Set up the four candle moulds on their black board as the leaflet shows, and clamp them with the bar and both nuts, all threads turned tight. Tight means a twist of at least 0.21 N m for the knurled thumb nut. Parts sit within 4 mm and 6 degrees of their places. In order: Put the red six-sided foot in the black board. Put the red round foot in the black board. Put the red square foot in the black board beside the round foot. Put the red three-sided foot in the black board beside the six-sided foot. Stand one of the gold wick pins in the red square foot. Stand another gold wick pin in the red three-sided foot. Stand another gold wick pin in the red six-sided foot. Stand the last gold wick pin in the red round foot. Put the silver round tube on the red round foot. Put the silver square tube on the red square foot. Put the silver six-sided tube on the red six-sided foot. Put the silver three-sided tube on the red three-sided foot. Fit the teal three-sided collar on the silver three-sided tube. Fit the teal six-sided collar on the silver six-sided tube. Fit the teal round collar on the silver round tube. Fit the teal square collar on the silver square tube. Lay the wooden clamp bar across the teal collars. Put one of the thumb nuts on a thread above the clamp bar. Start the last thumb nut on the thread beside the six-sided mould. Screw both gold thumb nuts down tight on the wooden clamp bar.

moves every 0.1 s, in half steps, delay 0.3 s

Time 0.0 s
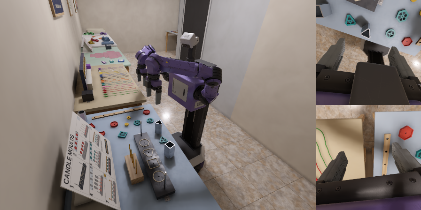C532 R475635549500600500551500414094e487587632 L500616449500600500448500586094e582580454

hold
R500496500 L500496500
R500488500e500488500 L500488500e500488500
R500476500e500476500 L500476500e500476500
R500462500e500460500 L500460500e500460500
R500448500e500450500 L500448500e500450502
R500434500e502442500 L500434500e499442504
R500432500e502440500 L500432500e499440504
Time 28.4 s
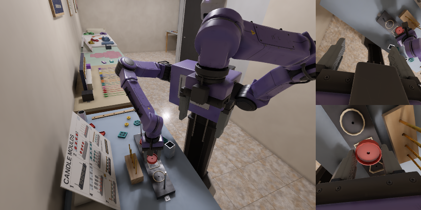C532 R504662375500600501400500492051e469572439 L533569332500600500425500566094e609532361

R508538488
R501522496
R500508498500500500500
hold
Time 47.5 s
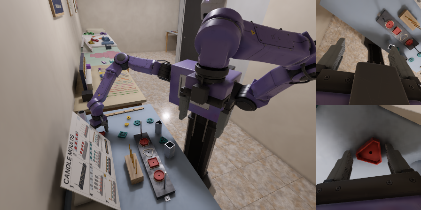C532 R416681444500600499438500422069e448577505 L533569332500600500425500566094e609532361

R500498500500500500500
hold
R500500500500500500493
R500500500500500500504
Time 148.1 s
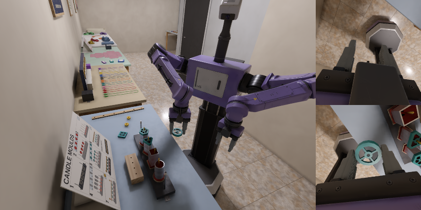C532 R529633396499600499400499498051e502557471 L583639379499600500432500574051e660553378

B540500500
B525500500
hold
hold
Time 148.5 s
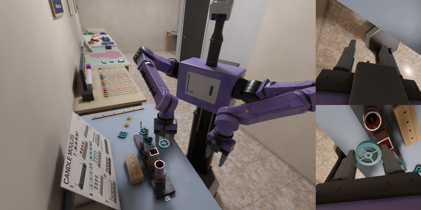C532 R513635377500600500400500498051e486557454 L566640360500600501432500574051e645553361

hold
hold
hold
hold
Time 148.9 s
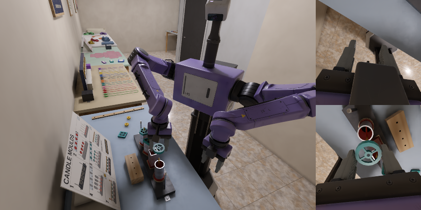C532 R509634372500600500400500498051e482557449 L562639356500600501432500574051e640553356

hold
hold
R491492506
R479488506
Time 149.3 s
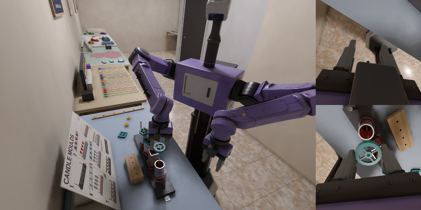C532 R509634372500600500400500498051e482557449 L562639356500600500432500574051e641553356

R470484505
R470484505
R479486506
hold
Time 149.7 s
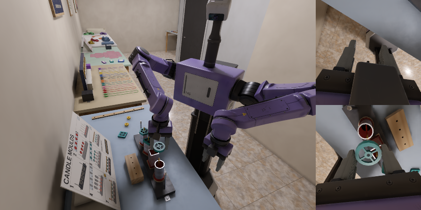C532 R508633373500600500400500498051e482556450 L563639356500600500432500574051e641553356

hold
hold
hold
R507518495
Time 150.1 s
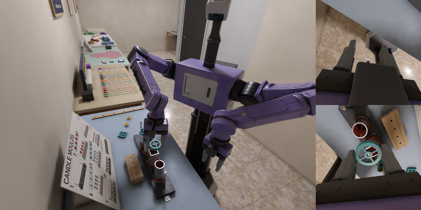C532 R504631374500600500400500498051e480555452 L562639356500600500432500574051e641553356

R514538487
R525566479
R528580475
R523576480
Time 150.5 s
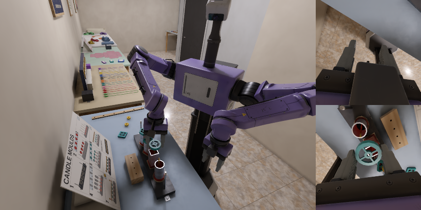C532 R504632374500600500400500498051e480555452 L562639356500600500432500574051e641553356

R514560489
R505544495
R504538497
R504536491
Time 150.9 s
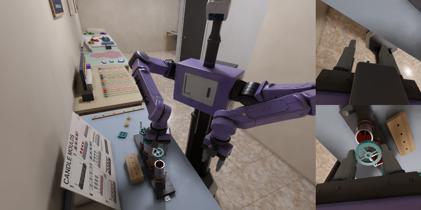C532 R508644370500600500400500498051e483563445 L563639356500600500432500574051e641553356

R507536484
R507534482
R504530489
R501526496
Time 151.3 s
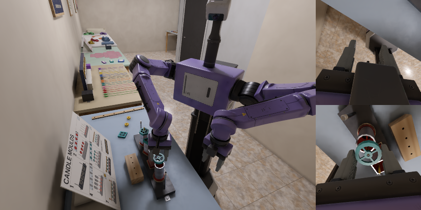C532 R509650369500600500400500498051e483567443 L562639356500600500432500574051e641553356

R500524500
hold
hold
hold
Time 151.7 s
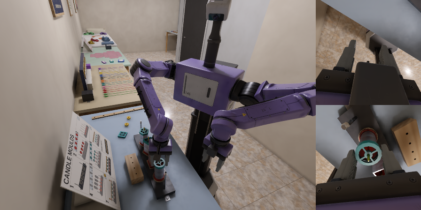C532 R510654367500600500400500498051e484569442 L563639356500600500432500574051e641553356

hold
R500502500500500500510 L516500487500496500500
L530500474500492500500
L542498464500488500500
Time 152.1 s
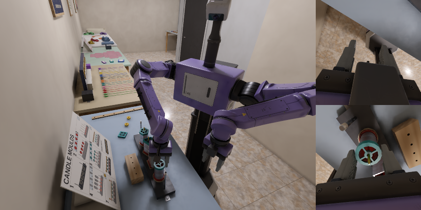C532 R510656367500600500400500498051e484570441 L563639356500600500432500574051e641553356

R500496500 L544498464500488500500
R500476502 L534498474
R497456505 L520500484
R485436519
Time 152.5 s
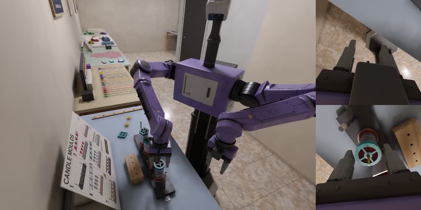C532 R509656367500600500400500498061e484570441 L567639352500600500429500571051e645555357

R472430536500502500500
R452440561500504500500
R436458585500506500503
R421476604502508500500e434458597
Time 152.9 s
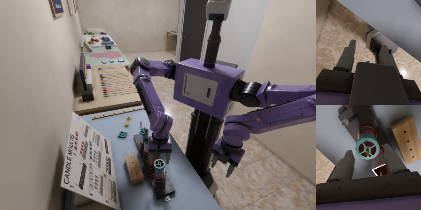C532 R509650369500600500400500498061e484567443 L570639350500600501427500569051e649557358

R413490613502510500500
R410496620502510500500
R410500620502510500503
R413502617502508500500
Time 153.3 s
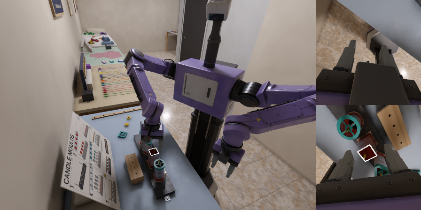C532 R499643381500600499400500501064e475560454 L570639349500600500427500569051e649557358

R418506610502508500500
R418516610502508500500
R418526608502508500500
R421536604502508500500
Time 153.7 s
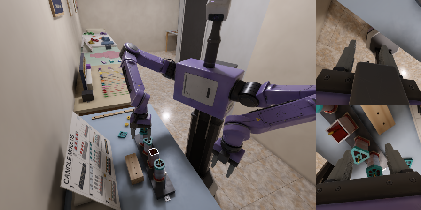C532 R485643399500600499400500506067e466556473 L570639350500600500427500569051e649557358

R426542599500508500503
R431554592500508500500
R434568587500508500500
R434582587502506500500
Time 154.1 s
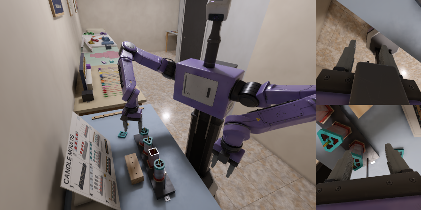C532 R473646416500600499401500510068e460558490 L570639350500600500427500569051e649557358

R433590589502506500500
R431596592502506502500
R434594587500506502500
R448584570500506502500
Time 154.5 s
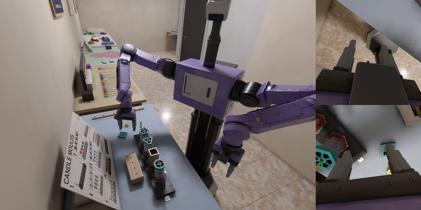C532 R462657429500600499401500514070e458563503 L570639350500600500427500569051e649557358

R464568551
R481544530
R490524514
hold
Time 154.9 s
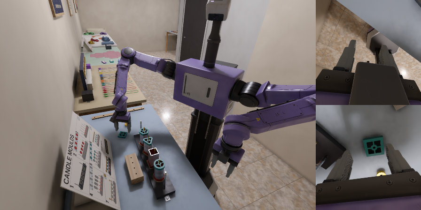C532 R453671442500600500401500517070e457571513 L570639350500600500427500569051e649557358

hold
hold
hold
R500514498
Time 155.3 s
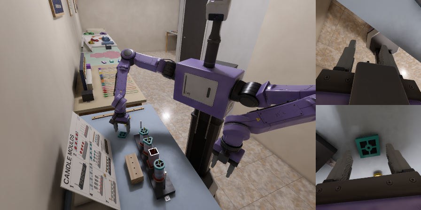C532 R451675445500600500402500518070e457573514 L570639350500600500427500569051e649557358

R499530496
R499540496
R499538496
R500526498
R500514500
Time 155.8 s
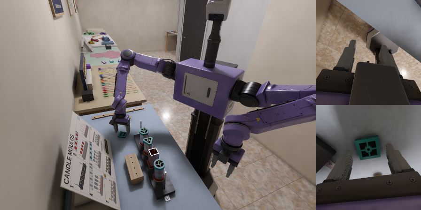C532 R451678445500600500402500518070e456574513 L570639350500600500427500569051e649557358

hold
hold
hold
R500500500500500498473
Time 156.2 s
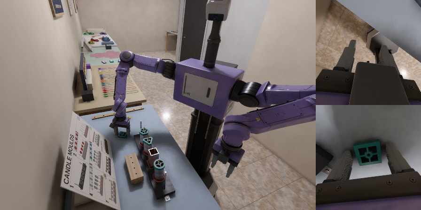C532 R451682444500600500402500518070e455575510 L570639350500600500427500569051e649557358

hold
hold
R500500500
hold
R500500500500502502494
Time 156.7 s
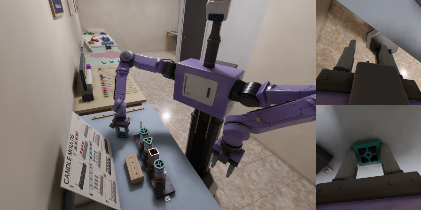C532 R451682444500600500402500518048e455575511 L570639350500600500427500569051e649557358

hold
hold
R500500500500500500500
hold
hold
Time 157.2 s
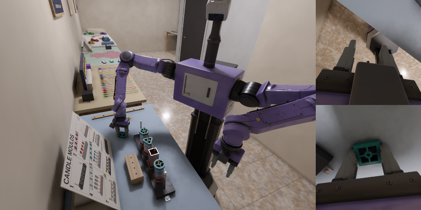C532 R451682444500600500402500518048e455575510 L570639350500600500427500569051e649557358

R500480500
R504460497
R514434485500496500500
R528418473502492500500
R544408453502486500500
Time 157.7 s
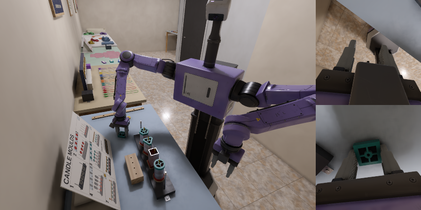C532 R451681444500600500402500518048e456575511 L570639350500600500427500569051e649557358

R560406436502482500500
R570406426500478500500
R573408420500478500500
R577408419500476498500
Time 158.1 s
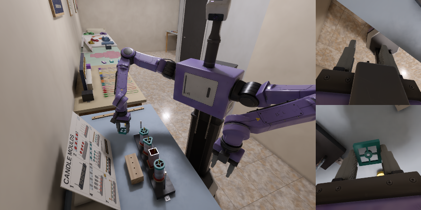C532 R455668440500600500401500514048e457571512 L570639350500600500427500569051e649557358

R579412417500476498500
R582418414500476498500
R588428411500474500500
R591442406500474500500
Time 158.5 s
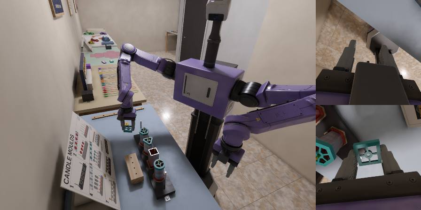C532 R466654427500600500400500502048e458563503 L570639350500600500427500569051e649557358

R594452402500472500500
R598460399500472498500
R597464397498470498500
R598466399498472498500
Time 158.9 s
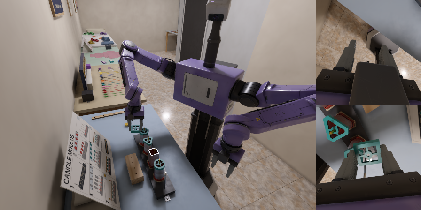C532 R479643413499600501401499488048e461556490 L570639350500600500427500569051e649557358

R593468404498472498500
R577474419498476498500
R560480438500482500500
R536488461
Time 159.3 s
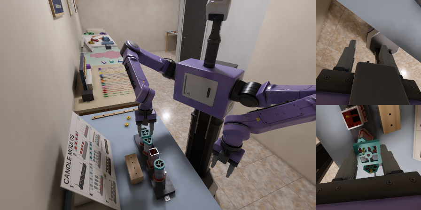C532 R496637395500600501404500471048e469553469 L570639350500600500427500569051e649557358

hold
hold
R500498498498500498500
hold
